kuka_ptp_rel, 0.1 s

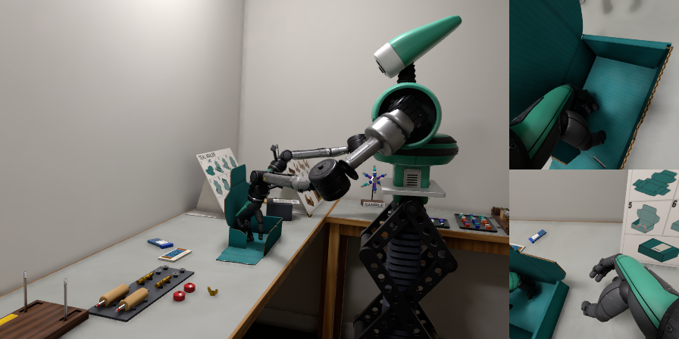R joints 38 52 -49 87 82 -43 38, 534 -181 921, -13 69 -72, 97 -6 -23, 46, tips 15 16 124, 23 77 125, 7 77 125, -10 40 66, -21 40 59. L joints 46 25 -63 79 45 -69 12, 483 72 825, -27 20 -94, -78 53 34, 40, tips 14 -19 124, 23 -73 125, 7 -75 125, -10 -40 66, -21 -39 59. Torso joints 354. Base. Camera 128 1681 1292, 22 -97 -14, -97 -23 5

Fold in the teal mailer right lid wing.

R: PTP_REL {A1 -0.33, A2 -0.02, A3 0.24, A4 0.10, A5 -2.23, A6 0.74, A7 5.51}
R: GRIP(46.4)
L: GRIP(44.4)
L: SET_index({index_x 0.3, index_y -1.6, index_z 0.0})
